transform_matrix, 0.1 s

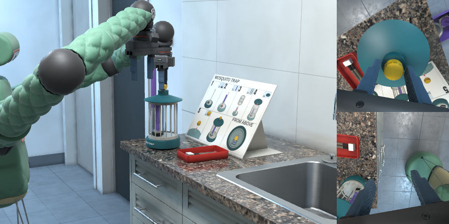R 553 -325 318, 0 0 -100, -89 -46 0, 60. L 699 -72 247, 0 0 -100, 49 87 0, 42. Base. Camera 127 -2059 524, 28 94 -18, 96 -29 0
right matrix: 0.465 -0.885 -0.002 0.553 -0.885 -0.465 0.001 -0.325 -0.002 0.001 -1.000 0.318; gripper: 0.060
left matrix: -0.872 0.490 0.001 0.699 0.490 0.872 -0.001 -0.072 -0.001 -0.001 -1.000 0.247; gripper: 0.042
base: 0.000 0.000 0.000

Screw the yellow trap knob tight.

right matrix: 0.465 -0.885 -0.003 0.554 -0.885 -0.465 0.001 -0.325 -0.002 0.002 -1.000 0.318
left matrix: -0.888 0.459 0.000 0.699 0.459 0.888 0.000 -0.072 0.000 0.000 -1.000 0.247
